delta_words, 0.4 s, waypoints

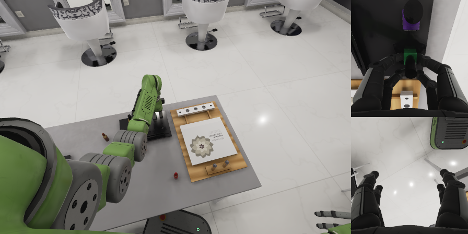R 571 683 7, 0 100 0, -96 0 27, 126, tips 18 -74 147, 18 74 147, -18 74 147, -18 -74 147. L -104 789 537, 1 100 1, -24 -1 97, 21, tips 18 19 147, 18 -18 147, -18 -5 145, -18 6 145. Base. Head 16 56. Camera 832, 0 83 55, 100 0 0

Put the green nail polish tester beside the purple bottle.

R right 0m500500500r500500500 L open 11t500507500i500493500m500490501r500510501 B500500500
